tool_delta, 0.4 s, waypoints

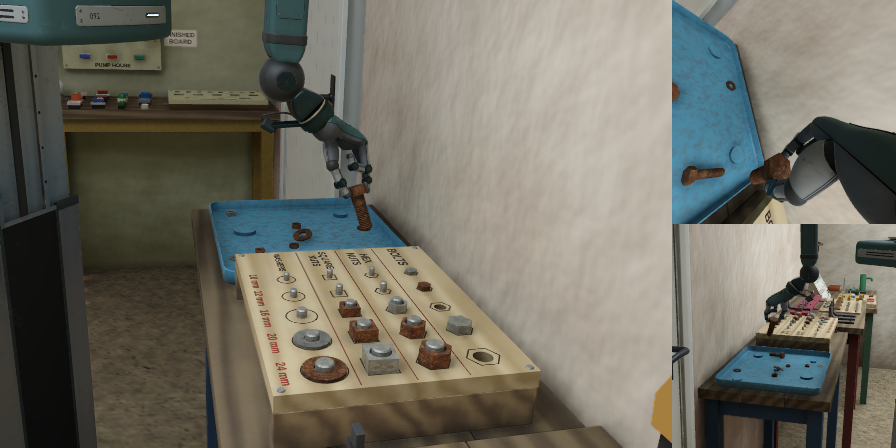R 51 327 1171, 28 93 -25, 76 -5 65, 19, tips 15 23 124, 15 69 125, 6 45 63. Base. Camera 486, 1 32 95, 100 -5 0

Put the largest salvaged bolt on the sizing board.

R374450521516514547485t500517496i502482495m500500500 B500500500
